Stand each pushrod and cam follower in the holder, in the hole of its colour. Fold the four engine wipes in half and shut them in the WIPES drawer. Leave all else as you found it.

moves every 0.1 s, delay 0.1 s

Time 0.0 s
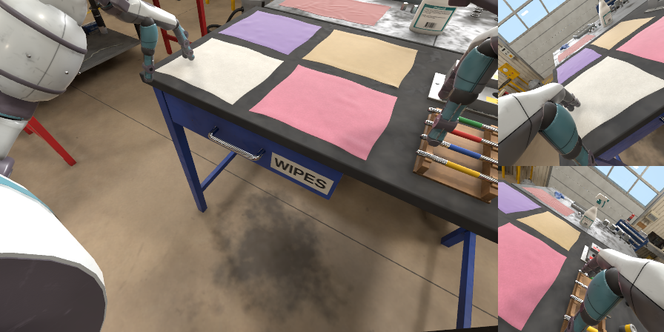C552 R586565329501600500559500581119t521486652i530630654m506630655e646537224 L447583401499600500441500419119t521513652i530370654m506370654e366591313 E537552

hold
E491498
E467493
E434487
E400480
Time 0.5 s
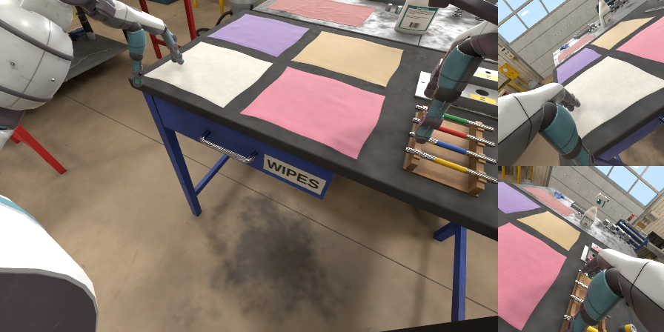C551 R578565335501600500553500585119t521486652i530630654m506630655e647537234 L435583397499600500447500415119t521513652i530370654m506370654e361592303 E532551

E376475
E366473
E371474
E390478
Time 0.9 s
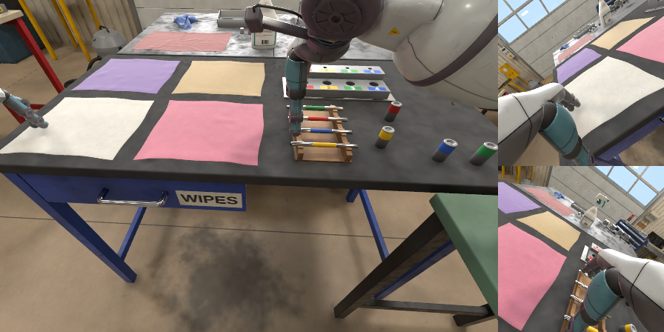C545 R507568358501600500496500600119t521486652i530630654m506630655e620539313 L354585329500600500503500400119t521513652i530370654m506370654e345594210 E498544

E422484
hold
hold
hold
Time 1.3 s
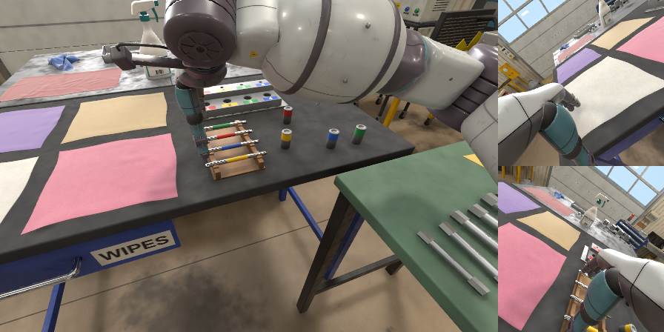C542 R474569354500600500470500596119t521486652i530630654m506630655e594540340 L333587287500600500529500404119t521513652i530370654m506370654e355595169 E483541

hold
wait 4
R499500499
R499501498498500501500
R498502497497500502500
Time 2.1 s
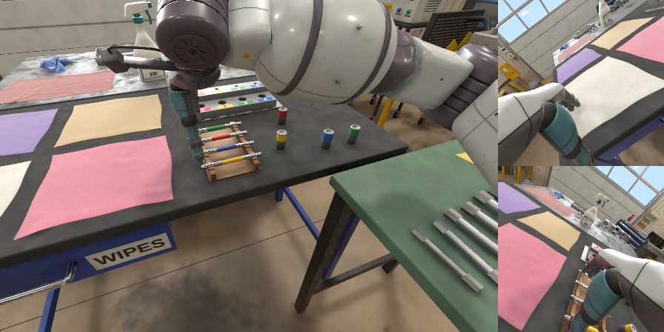C541 R472569353500600500469500595119t521486652i530630654m506630655e593540341 L332587285500600500530500405119t521513652i530370654m506370654e356595167 E483541

R497503495496500502500
R495503493494500503500
R494504492493500504500
R494504491492500504500
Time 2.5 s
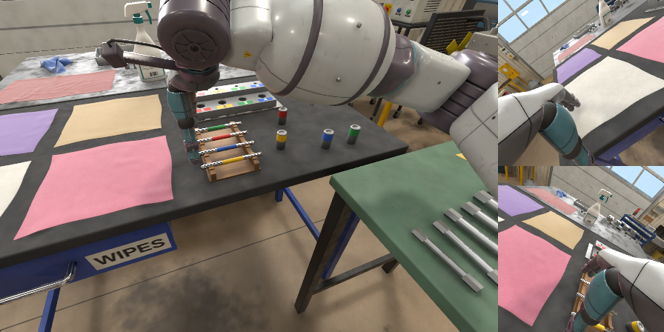C541 R470570351496600492469506595119t521486652i530630654m506630655e593542341 L332587285500600500530500405119t521513652i530370654m506370654e356595167 E483541

R493503489490500505500e501505499
R492503487489500506500e501506499
R491503485488500506500e501509500
R491503484486501507500e501511499
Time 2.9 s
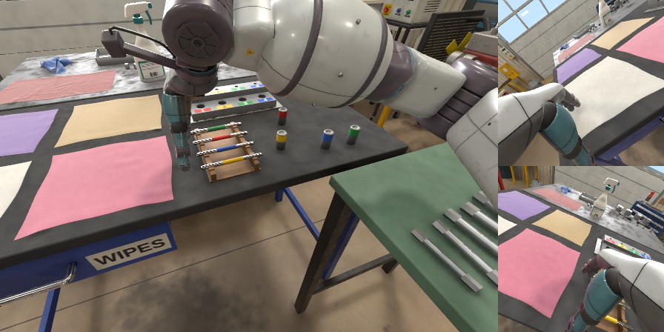C541 R467572345489597478468518593119t521486652i530630654m506630655e593545341 L332587285500600500530500405119t521513652i530370654m506370654e356595167 E483541

R490501483485501508500e502511498
R491500481484501508500e502511498
R491499480482501507500e501513499
R491497480480502508500e501512498
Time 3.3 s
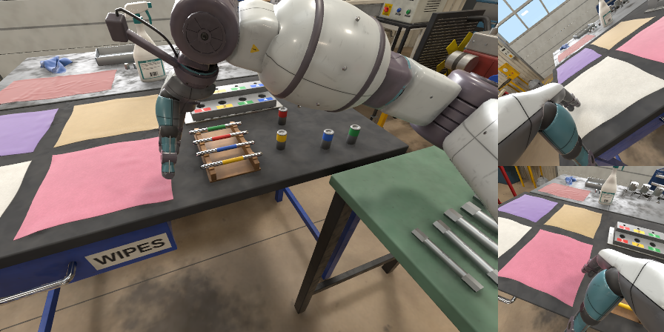C541 R461571334477585453467538586119t521486652i530630654m506630655e593551340 L332586285500600500530500405119t521513652i530370654m506370654e355595167 E483541

R491496479479503508500e504512497
R493495479478503507500e504512497
R495494479477504506500e506513496
R495493480476504506500e507512496
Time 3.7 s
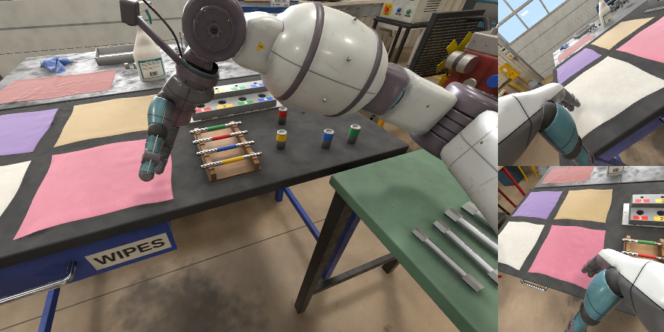C541 R458569324467563430466561571119t521486652i530630654m506630654e595556339 L332587285500600500530500405119t521513652i530370654m506370654e356595167 E483541

R496492482475505505500e507510496
R498492483473506504500e509511495
R499490484472506503500e511510494
R500491487471506502500e511508494
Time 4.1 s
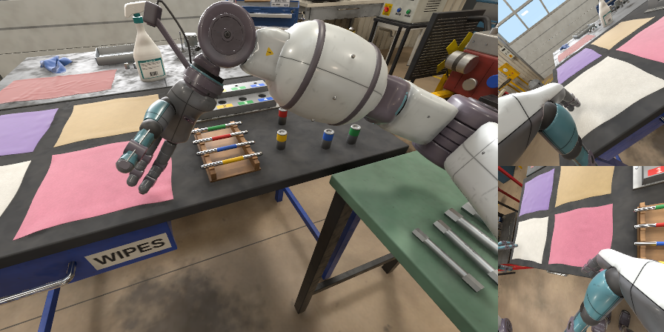C541 R456564316458535416466580550119t521486652i530630654m506630654e598560337 L332586285500600500530500405119t521513652i530370654m506370654e356595167 E483541

R500490490470507501500e512507494
R500489494469508500500e512508494
R500488498468508499500e512508494
R501487503467509498500e513507493
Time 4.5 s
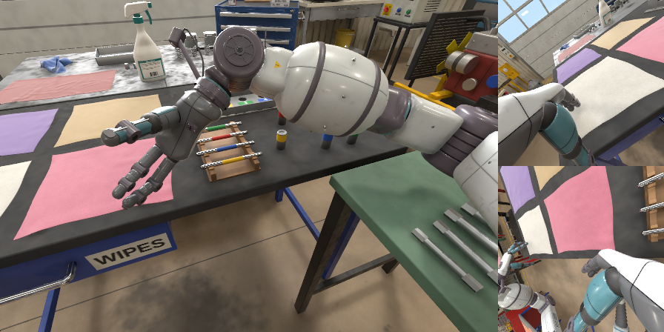C541 R455557312448495414469594513119t521486652i530630654m506630654e602563335 L332587285500600500530500405119t521513652i530370654m506370654e356595167 E483541

R501487509467510498500e513507492
R501488514466510497500e513507492
R501490519464510496500e514507492
R501492525464510496500e514507492
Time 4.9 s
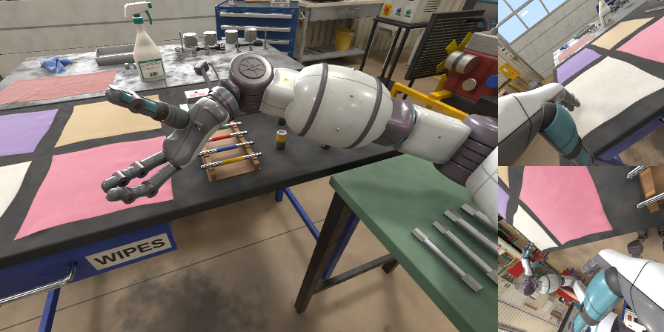C541 R455550317436459435473591469119t521486652i530630654m506630654e608566332 L332587285500600500530500405119t521513652i530370654m506370654e356595167 E483541

R502494530463511496500e513505492
R503497535463511495500e514506491
R504501539462511495500e513506491
R504503544462511495500e513505492
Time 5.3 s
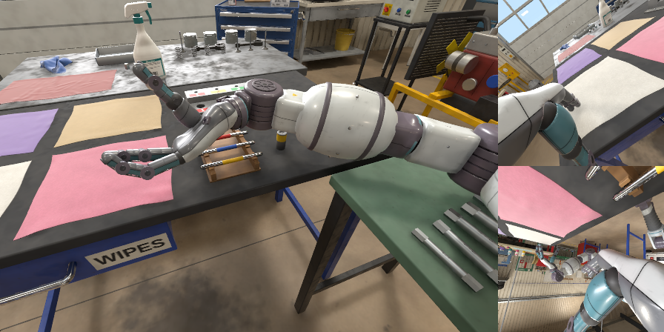C541 R455546332424439476470564430119t521486652i530630654m506630654e613568329 L332587285500600500530500405119t521513652i530370654m506370654e356595167 E483541

R504504547462511494500e511503493
R504503549461511495500e510501494
R503501550461512495500e508498496
R501499549462511495500e506495498
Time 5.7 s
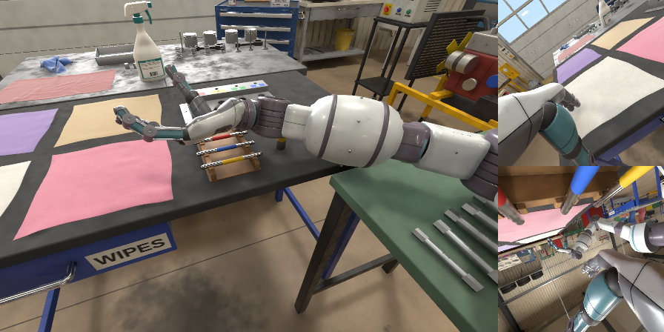C541 R456548355419447524461519410119t521486652i530630654m506630654e618568326 L332586285500600500530500405119t521513652i530370654m506370654e356595167 E483541

R500495548462510495500e503492500
R499493545461510495500e501490502
R498492540461509496500e499488504
R498490534462508496500e498486505
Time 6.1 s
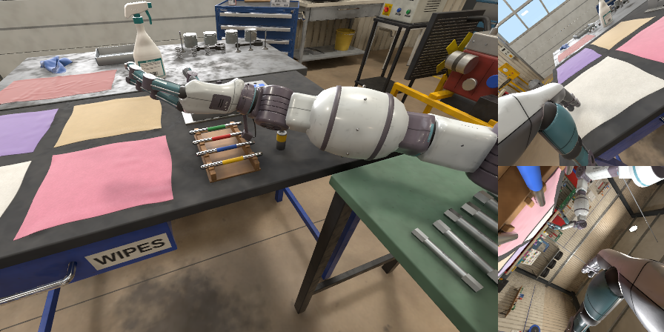C541 R455547380423483561446466423119t521486652i530630654m506630654e619563327 L332587285500600500530500405119t521513652i530370654m506370654e356595167 E483541

R497490528462506496500e497485505
R497491520461504496500e496485505
R497492513461503496500e496485505
R497494506462503495500e496485505
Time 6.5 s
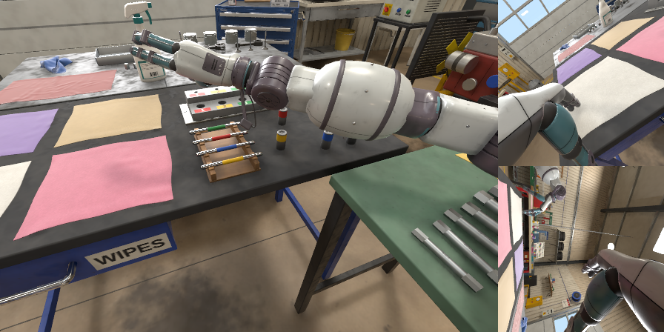C541 R455545389427521565439437452119t521486652i530630654m506630654e617558329 L332587285500600500530500405119t521513652i530370654m506370654e356595167 E483541

R497496499464502495500e495484505
R499497493465501494500e496485504
R502499490467501493500e497485503
R506501488470500491500e499484502
